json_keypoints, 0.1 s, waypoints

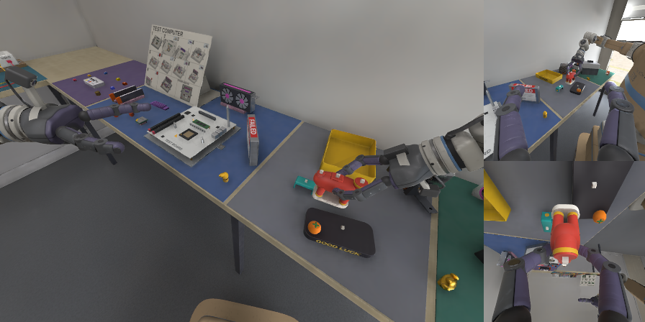R 413 -154 121, 18 62 -77, -96 26 -1, 35, tips 0 -26 146, 0 26 146. L 352 256 265, 28 -96 -7, -95 -29 12, 126, tips 0 75 146, 0 -74 147. Base. Camera 114 15 452, 69 13 -71, 18 -98 0
{"right": {"points": [391.6, -227.8, 212.9, 439.3, -160.8, 121.3, 386.1, -146.2, 120.9], "thumb": [0.0, -25.7, 145.5], "index": [0.0, 26.1, 146.3]}, "left": {"points": [317.6, 370.9, 273.0, 282.4, 234.9, 273.3, 421.1, 277.4, 256.2], "thumb": [0.0, 74.6, 146.0], "index": [0.0, -74.1, 146.5]}, "base": [0.0, 0.0, 0.000]}

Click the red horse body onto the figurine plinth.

{"right": {"points": [365.5, -246.3, 205.6, 404.8, -176.7, 113.8, 365.2, -166.4, 113.8], "thumb": [0.0, -0.4, 135.1], "index": [0.0, -9.9, 129.9]}, "left": {"points": [317.6, 370.5, 273.2, 282.4, 234.5, 273.3, 421.1, 277.1, 256.4]}}
